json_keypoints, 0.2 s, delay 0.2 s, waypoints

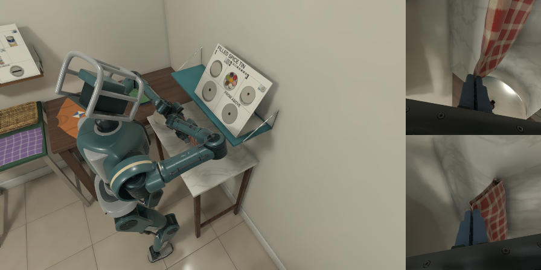R 426 37 193, 60 1 -80, -80 0 -60, 2. L 430 237 187, 59 30 -75, -79 6 -61, 2. Base. Camera 47 -676 1084, 34 58 -74, 87 -50 1
{"right": {"points": [353.8, 36.1, 288.2, 435.1, 37.4, 199.3, 417.4, 37.3, 185.8]}, "left": {"points": [358.4, 200.4, 276.2, 420.8, 237.7, 180.0, 438.3, 236.3, 193.4]}, "base": [0.0, 0.0, 0.000]}

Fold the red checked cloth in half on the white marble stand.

{"right": {"points": [324.5, 36.0, 242.0, 387.2, 37.1, 138.9, 366.1, 37.0, 128.8]}, "left": {"points": [328.3, 200.4, 233.0, 370.9, 237.8, 126.8, 388.9, 236.7, 135.5]}, "base": [0.0, -0.2, 0.000]}
